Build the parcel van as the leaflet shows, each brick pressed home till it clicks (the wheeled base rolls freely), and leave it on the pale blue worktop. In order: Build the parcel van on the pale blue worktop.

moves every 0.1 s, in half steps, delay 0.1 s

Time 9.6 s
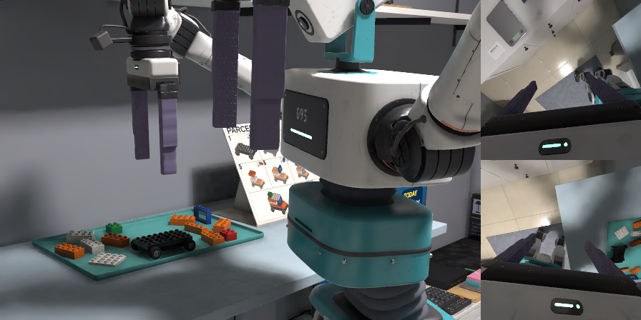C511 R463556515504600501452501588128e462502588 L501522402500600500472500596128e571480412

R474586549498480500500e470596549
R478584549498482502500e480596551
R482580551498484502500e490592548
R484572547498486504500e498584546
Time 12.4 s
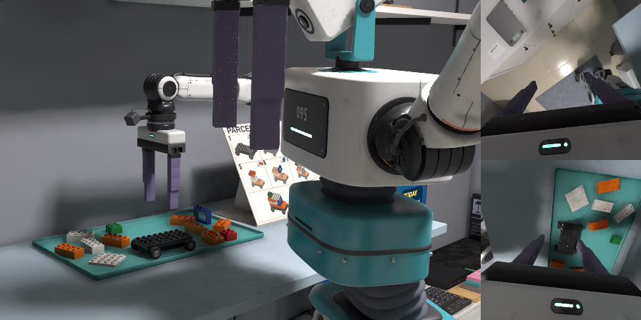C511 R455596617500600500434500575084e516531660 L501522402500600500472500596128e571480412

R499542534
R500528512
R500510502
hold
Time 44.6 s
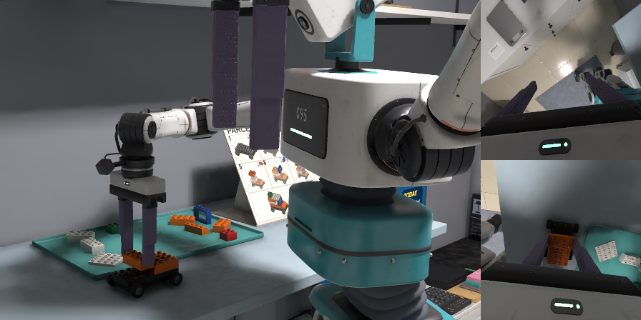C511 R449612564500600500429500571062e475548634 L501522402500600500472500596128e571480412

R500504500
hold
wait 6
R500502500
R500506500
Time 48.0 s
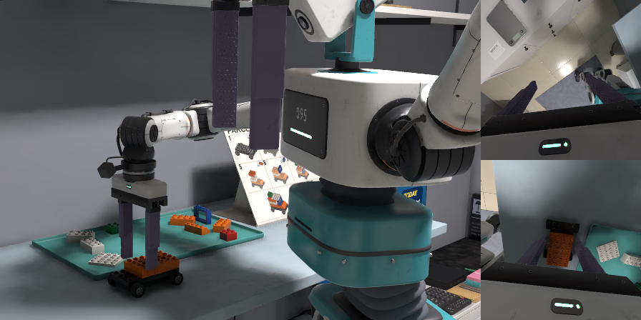C511 R450609565500600500431500572074e476547636 L501522402500600500472500596128e571480412

R519458583500554500500
R524478599500572500500
R526494597500578498500
R523498589500580498500
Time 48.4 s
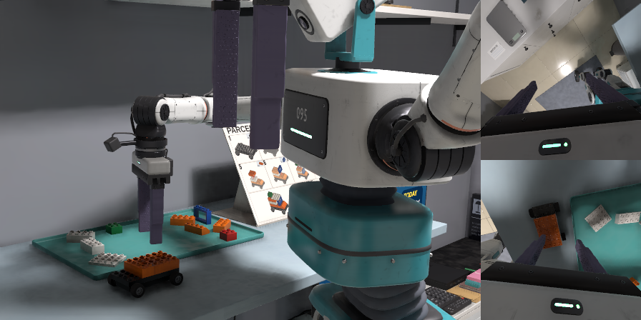C511 R454604584500600500473500596078e492540650 L501522402500600500472500596128e571480412

R521500583500580500500
R519500579500580500500
R519500577500580498500
R519500573500580498500
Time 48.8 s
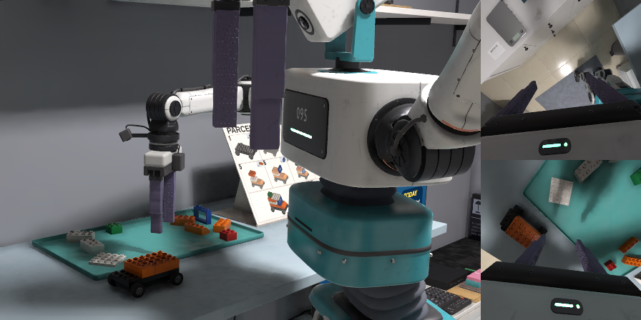C511 R458603602500600500534500594078e509532658 L501522402500600500472500596128e571480412

R517500573502580500500
R517500573502580500500e564474512
R519500573500580500500e566476508
R517500573500580500500e558480504
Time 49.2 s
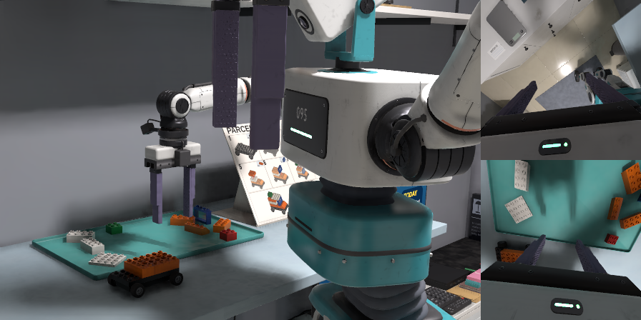C511 R462603618500600500582500557078e523526661 L501522402500600500472500596128e571480412

R519500575500580500500
R519500577500580500500
R521500579500580500500
R521500583500578500500
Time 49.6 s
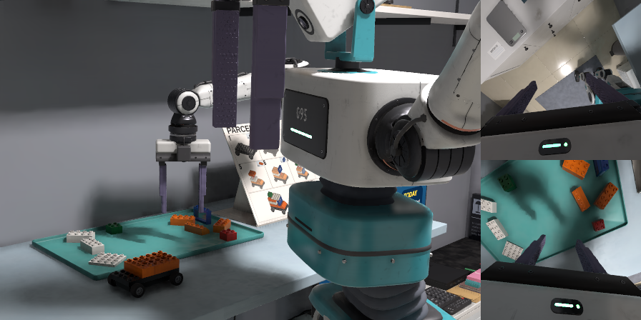C511 R466603635500600500600500500078e536521661 L501522402500600500472500596128e571479412

R523500589502578500500e542486494
R524506599502578500500e538490493
R524514599500570500500e530494495
R517530573500548500500
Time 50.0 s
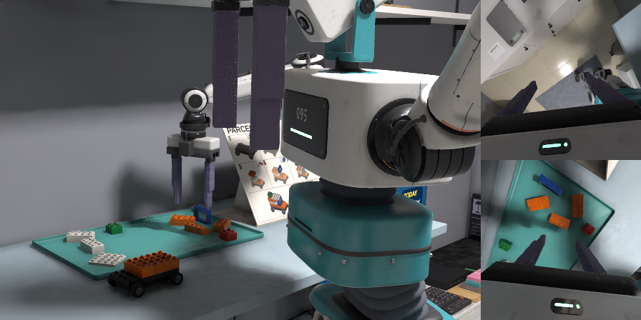C511 R471605656500600500584500445078e544519660 L501522402500600500473500596128e571479412

R509542536502524500500
R504532512
hold
hold
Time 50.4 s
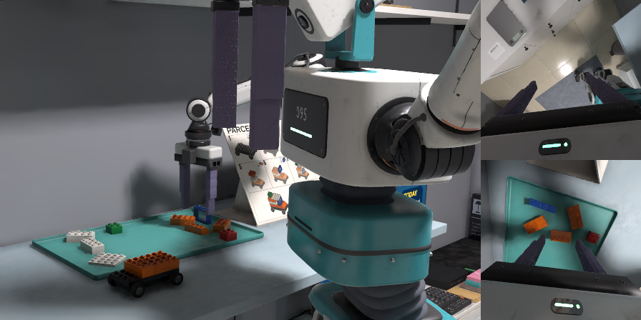C511 R473611661500600500577500436078e543519660 L501522402500600500472500596128e571479412

hold
R500500500500500500500
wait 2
R498524500
R498548498
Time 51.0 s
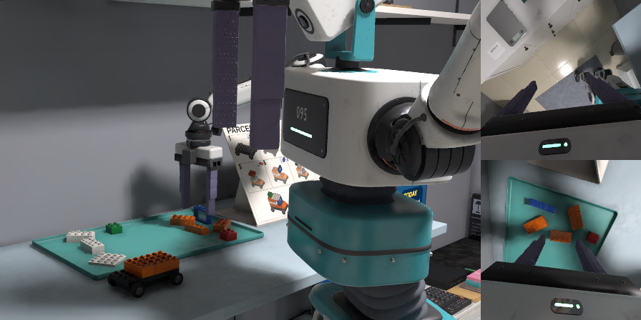C511 R472613661500600500577500436078e543519660 L501522402500600500472500596128e571479412

R500556498
R500550500
R500530500
R500510500
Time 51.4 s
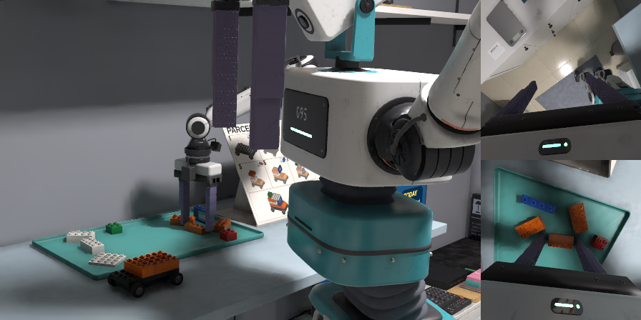C511 R472623660500600500577500436078e539520661 L501522402500600500472500596128e571479412

hold
R500500500500500500460
R500500500500500500460
R500500500500500500460
R500500500500500500460
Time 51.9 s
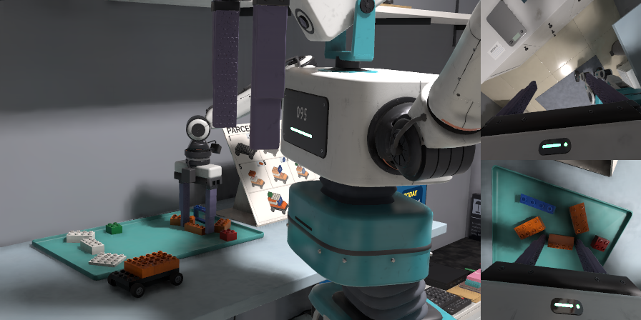C511 R472623660500600500577500436064e539520661 L501522402500600500472500596128e571479412

R500500500500500500490
R500500500500500500490
R500500500500500500490
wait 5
R498472500
R498444498500498500500
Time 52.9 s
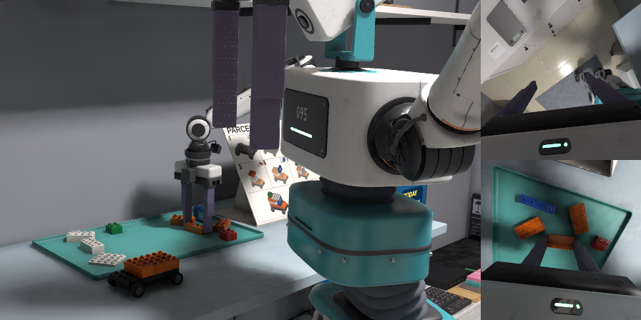C511 R472621660500600500577500436062e539520660 L501522402500600500472500596128e571479412

R497422484500488500500
R489416464498472500500e518498497
R481440431498450498500e496508502
R473474407500434498500e472516507
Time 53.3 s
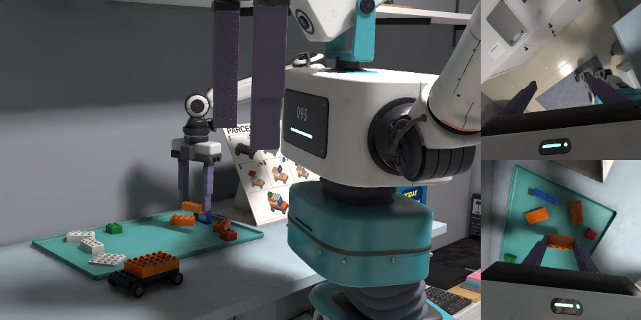C511 R470605652500600500589500454062e543519660 L501522402500600500472500596128e571480412

R470494401500426500500
R472498405500422500500
R475498411500422498500
R475498417498424500500
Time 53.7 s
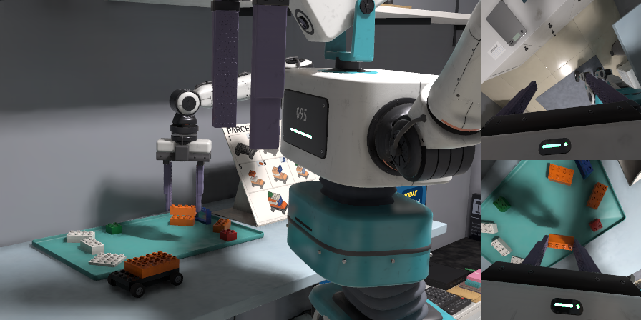C511 R464604631500600501599500511062e532523661 L501522402500600500472500596128e571479412

R475498421498424500500
R477498423500424500500
R477498425500424500500
R479496425498424500500
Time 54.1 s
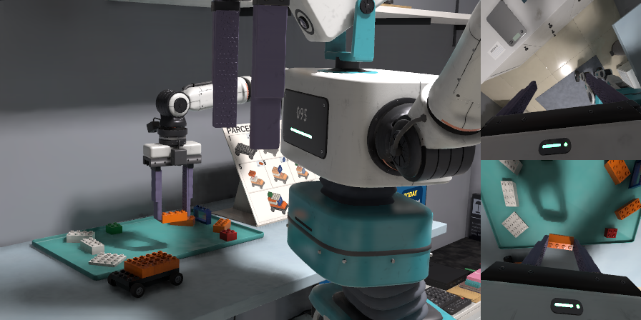C511 R459603615500600501577500564062e518528660 L501522402500600500472500596128e571479412

R479496425498424500500
R479498425500424500500
R477498425500424500500
R475498423500424500500
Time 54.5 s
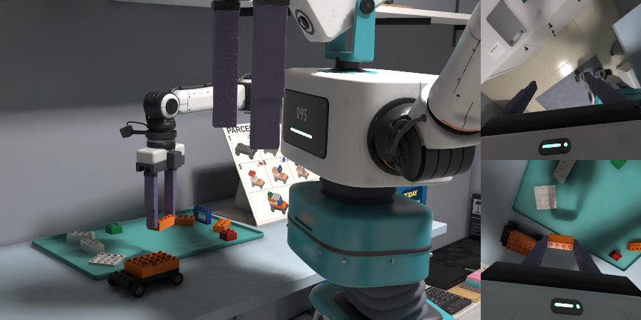C511 R455603598500600500529500596062e503535656 L501522402500600500472500596128e571479412

R475498419500424500500e421526461
R475498417500424500500e422524453
R473498411500424502500e422524445
R474502405498424500500
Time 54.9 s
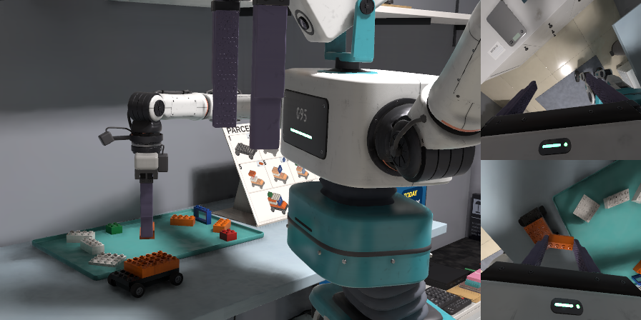C511 R449602579500600500472500596062e485541645 L501522402500600500472500596128e571479412

R470502399498428500500
R470506401500438502500
R479522429500458502500
R489534464500478502500
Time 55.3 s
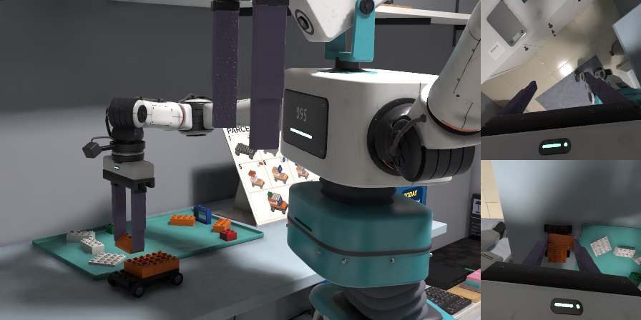C511 R444605560500600501432500573062e471546629 L501522401500600500472500596128e571479412

R496526488
hold
hold
hold
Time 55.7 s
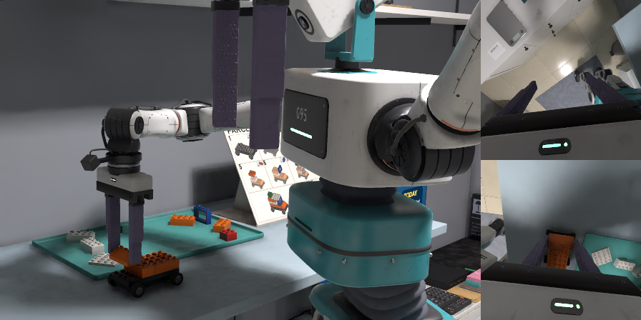C511 R443608558499600500430499571062e470548628 L501522402500600500472500596128e571480412

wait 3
R502516502
R502532502500500498500
R502534502
R504526502
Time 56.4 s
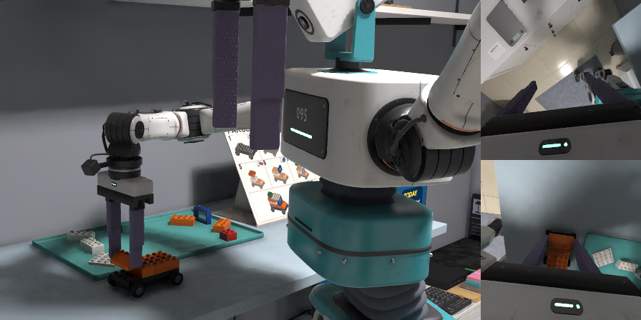C511 R444612558500600500430500571062e471550628 L501522402500600500472500596128e571480412

R502514502
hold
hold
hold
hold
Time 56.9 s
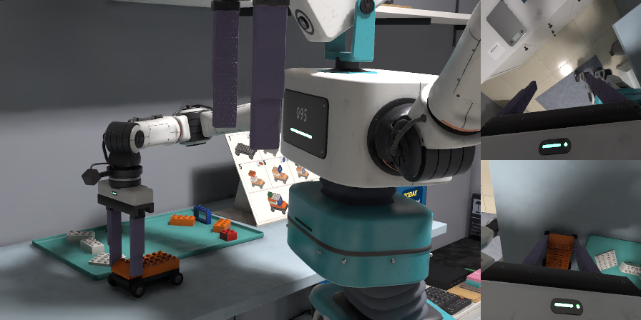C511 R444615559500600500430500571062e471550628 L501522402500600500472500596128e571480412

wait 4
R502502500500498500500
R502506500
R502510500
R502512500
R504516502500500500500
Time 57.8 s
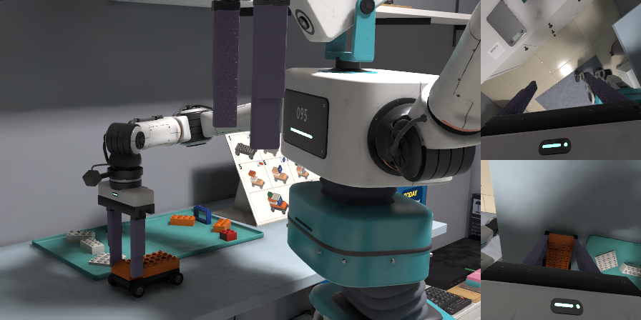C511 R444615559500600500429500571062e472551628 L501522402500600500472500596128e571479412

R506520502
R508524502
R508528502
R510530502
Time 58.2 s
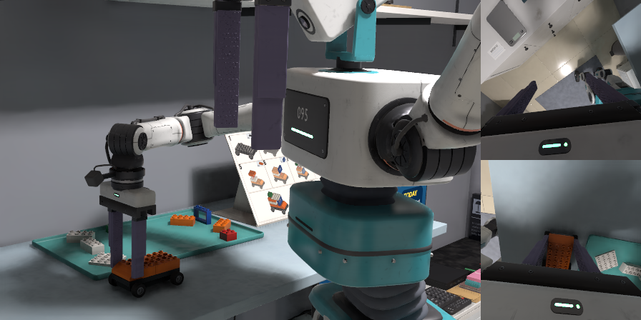C511 R444616559499600500429499571062e472551629 L501522402500600500472500596128e571480412

R510532502
R512536502
R498502500500500500500
R498500498500500498500
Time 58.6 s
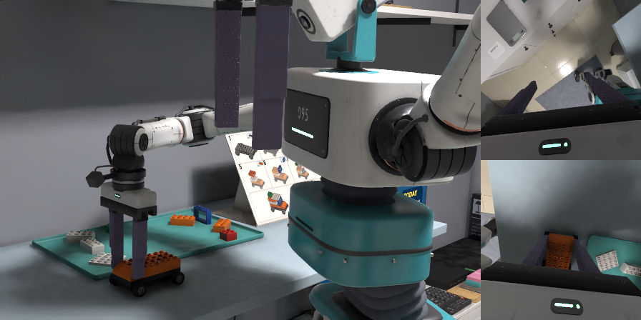C511 R445616559499600500429499571062e472551629 L501522402500600500472500596128e571480412

hold
hold
hold
hold
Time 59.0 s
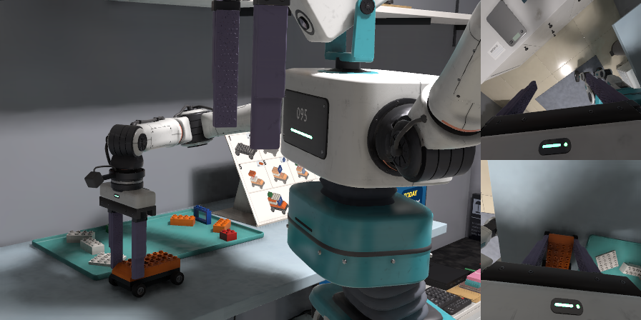C511 R444616559499600500429499571062e472551629 L501522402500600500472500596128e571480412

R500502500500500498512
hold
hold
hold
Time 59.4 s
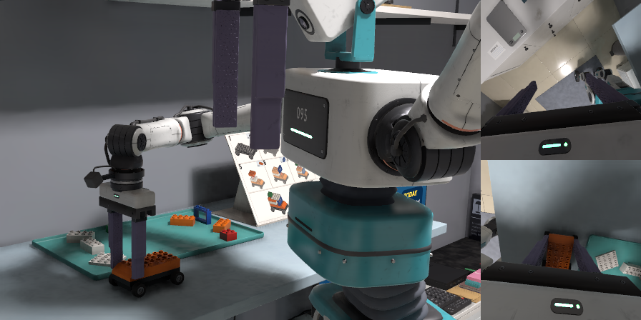C511 R444616559500600500429500571068e472551629 L501522402500600500472500596128e571480412

hold
hold
R500490498
R500466500
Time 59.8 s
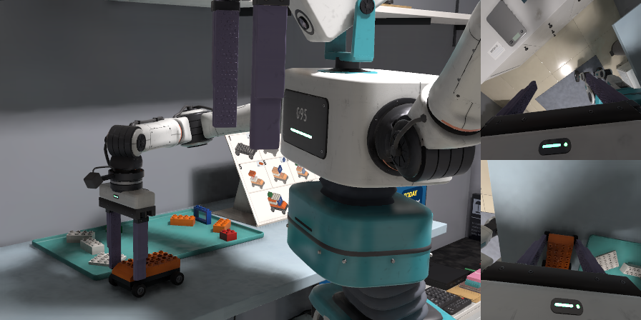C511 R444616559500600500429500571074e472551629 L501522402500600500472500596128e571480412

R494446512500508500504
R474442543500528500500
R459454575500548500500
R451476590500566500500
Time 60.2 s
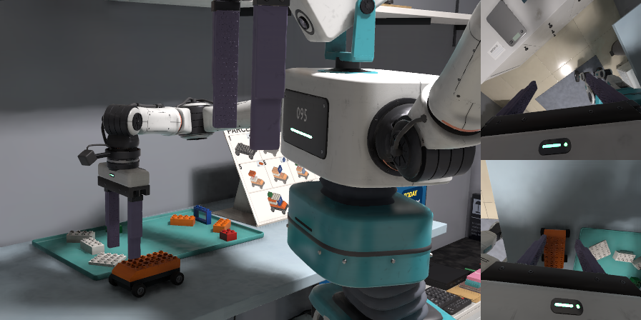C511 R439605568500600500445500583078e474546634 L501522402500600500472500596128e571480412

R448494592500576500500
R453500588500580500500
R455500582500580500500
R457500578500580500500e519490519
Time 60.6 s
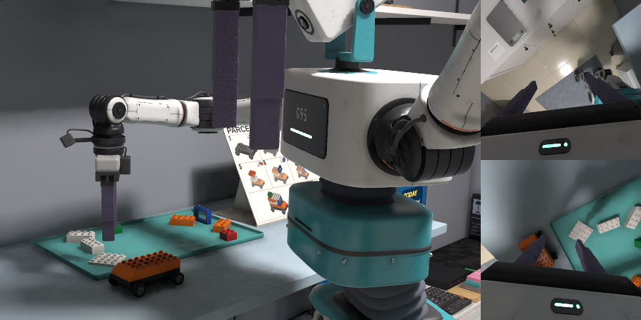C511 R429604587500600499501500600078e481544641 L501522402500600500472500596128e571480412

R459500575500580500500e512488512
R459500575502578500500e508492508
R457500574502578500500e508498506
R457500576502580502500e504494504
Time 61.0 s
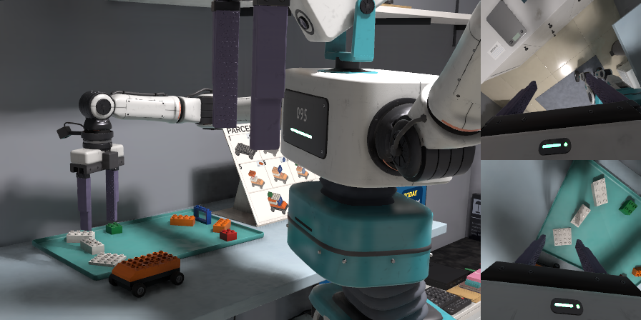C511 R419603603501600499558500582078e483542643 L501522402500600500472500596128e571479412

R457502578502580502500
R455500584500580500500
R451502588500578500500
R446508594502574502500
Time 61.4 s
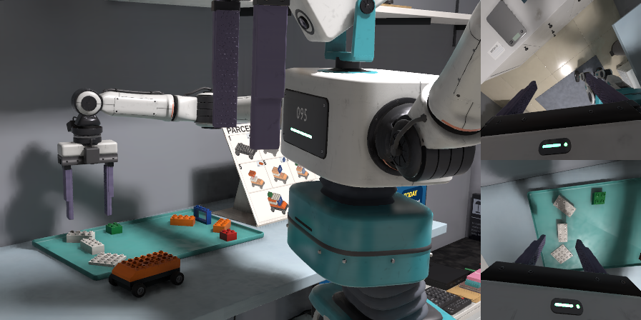C511 R409604621501600499594499533078e481542641 L501522402500600500472500596128e571479412

R451518588502562502500
R468534559502538502500
R483542527502516502500
R494526510
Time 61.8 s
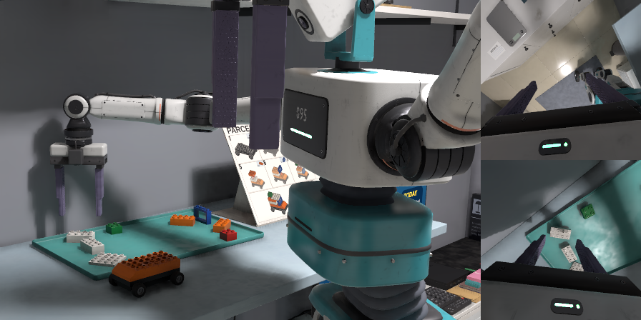C511 R402610635500600499600500502078e477544637 L501522402500600500472500596128e571479412

R498508502502500502500
hold
hold
hold
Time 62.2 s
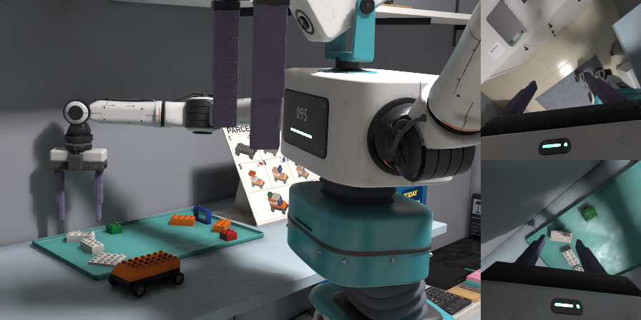C511 R401611635500600500600500501078e477544637 L501522402500600500472500596128e571479412

R500524500
R502548500500500498500
R500556500
R500550500
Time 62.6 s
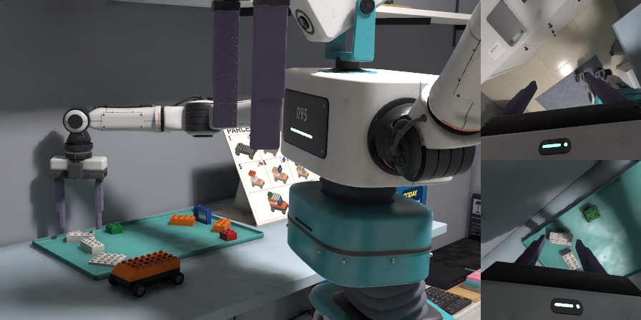C511 R402619635501600500600499501078e476547635 L501522402500600500472500596128e571479412

R500530500
hold
hold
R500498500500500502460
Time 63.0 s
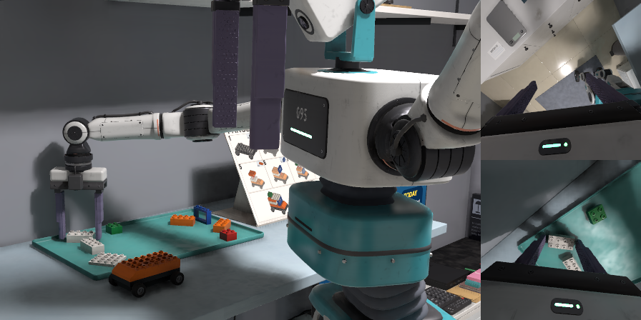C511 R402623635501600500600499501078e476549635 L501522402500600500472500596128e571479412

R500500502500502500460
R500500502500502500460
hold
hold
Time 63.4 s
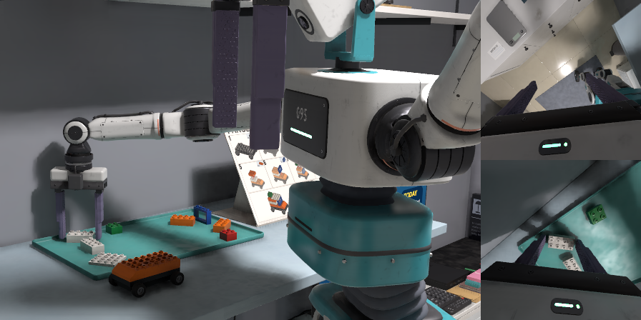C511 R401623635500600500600500501063e476549635 L501522402500600500472500596128e571479412

R500500500500500500460
R500500500500500500490
R500500498500500500490
R500500498500500500490
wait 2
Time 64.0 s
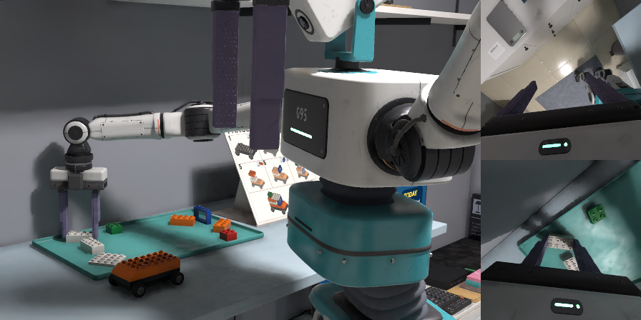C511 R402623635500600500600500501062e476549635 L501522402500600500472500596128e571479412

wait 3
R500472500
R502440498500496500500
R515418485500482500500e513466523
R529414465500466500500
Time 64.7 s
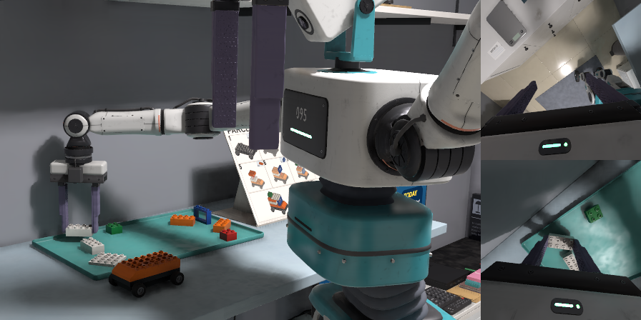C511 R402615634500600500600500503062e478545638 L501522402500600500472500596128e571479412

R550440440500444498500
R565474422498426498500
R567494418498420498500
R565496422498418498500
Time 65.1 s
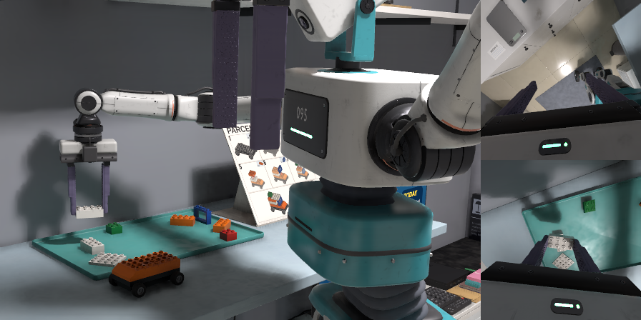C511 R413604621499600501588501547062e486542645 L501522402500600500472500596128e571479412

R561496426500418498500
R557498430500418498500
R555498432498418496500
R557498432498418496500e502494502
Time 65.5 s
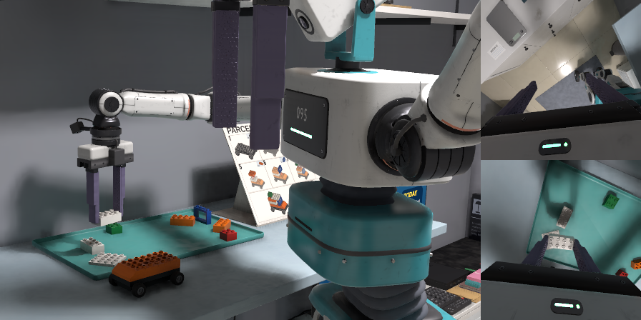C511 R426603606499600501545500590062e489541648 L501522402500600500472500596128e571479412

R557498430500418498500
R557496430500418500500
R561498426498418498500
R563500422498420498500
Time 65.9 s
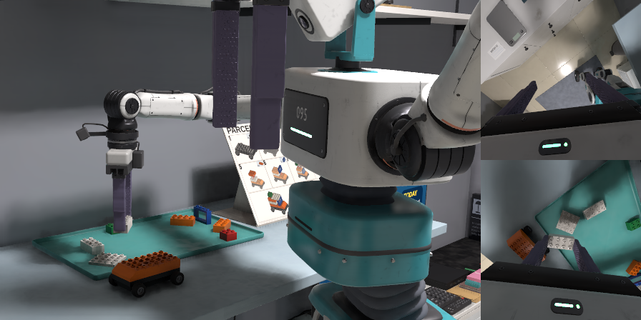C511 R439602591499600501483499599062e488541647 L501522402500600500472500596128e571479412

R569502417500424498500
R569506415500430498500
R550522438498452498500
R527536465498476500500
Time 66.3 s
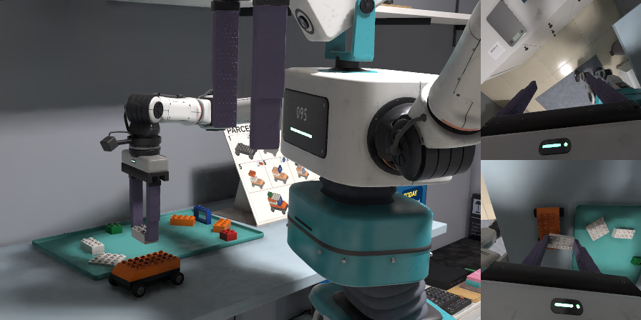C511 R454603573500600501434499575062e482545641 L501522402500600500472500596128e571479412

R511528486498492500500
hold
R500500500500500500500
hold
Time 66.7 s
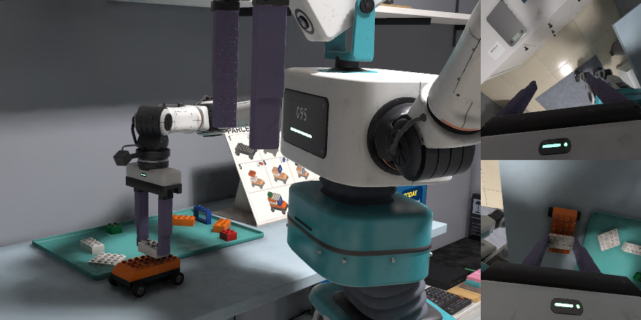C511 R456608570500600500429500571062e482546641 L501522402500600500472500596128e571479412

hold
hold
hold
R498508500
R498514500
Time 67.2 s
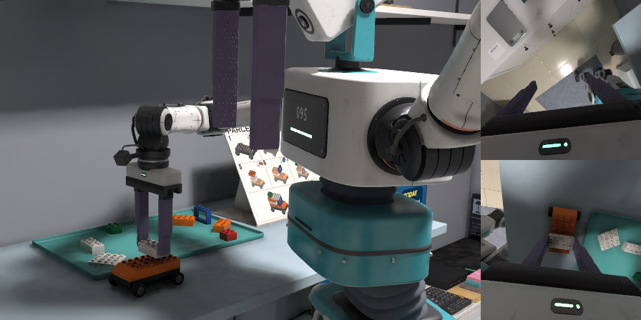C511 R456608570500600500429500571062e481547641 L501522402500600500472500596128e571479412

R498512502
hold
R500500500
hold
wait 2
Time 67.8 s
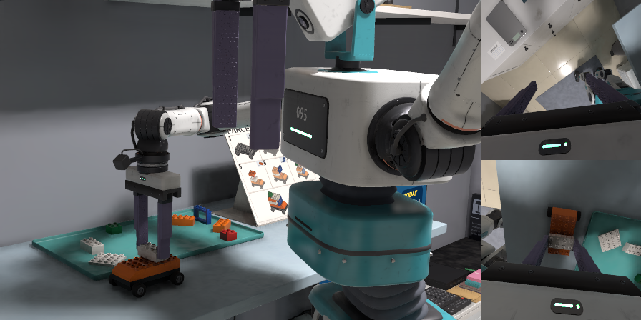C511 R456610570500600500429500571062e482547641 L501522402500600500472500596128e571479412

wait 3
R500502498
R500508498
R502510500
R504510500
R504516502e502496502
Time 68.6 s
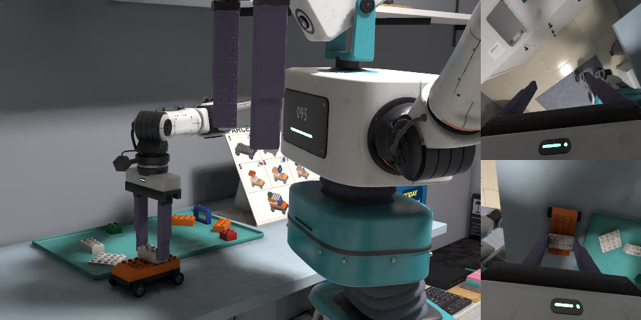C511 R456610570499600500429500571062e482547641 L501522402500600500472500596128e571479412

R506520502
R508524502
R510526502
R510526500
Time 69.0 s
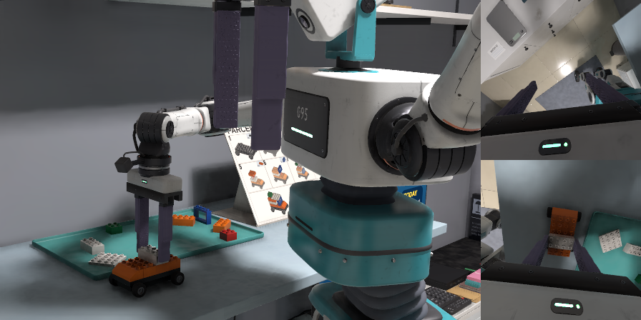C511 R456611570499600500429499571062e482546641 L501522402500600500472500596128e571479412

R512532500
R498502500500500500500
R498500500500500498500
hold
